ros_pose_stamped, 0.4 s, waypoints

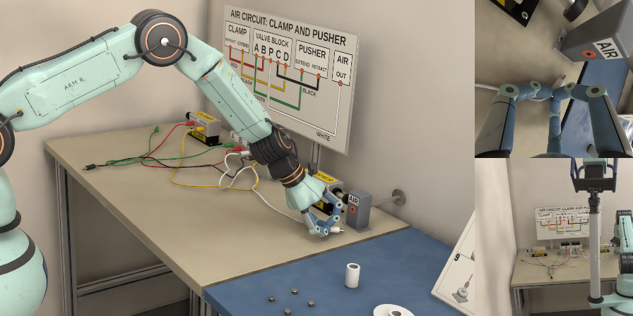R 679 -202 15, 52 -28 -81, -5 -95 30, 3, tips 0 -11 133, 6 3 130, -8 7 133. Base. Camera -275 -1205 671, 53 78 -34, 83 -55 4
pose: {position: {x: 0.6795, y: -0.2017, z: 0.0146}, orientation: {x: 0.950, y: 0.016, z: 0.272, w: 0.153}}
gripper: {position: 0.0031}
thumb: {thumb_x: 0.0000, thumb_y: -0.0109, thumb_z: 0.1326}
index: {index_x: 0.0059, index_y: 0.0033, index_z: 0.1300}
middle: {middle_x: -0.0082, middle_y: 0.0072, middle_z: 0.1326}
base: {forward: 0.0000, left: 0.0000, turn_left: 0.000}

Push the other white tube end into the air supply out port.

pose: {position: {x: 0.6792, y: -0.2015, z: 0.0126}, orientation: {x: 0.950, y: 0.016, z: 0.272, w: 0.153}}
gripper: {position: 0.0233}
thumb: {thumb_x: 0.0000, thumb_y: -0.0220, thumb_z: 0.1327}
index: {index_x: 0.0190, index_y: 0.0104, index_z: 0.1321}
middle: {middle_x: -0.0183, middle_y: 0.0112, middle_z: 0.1318}
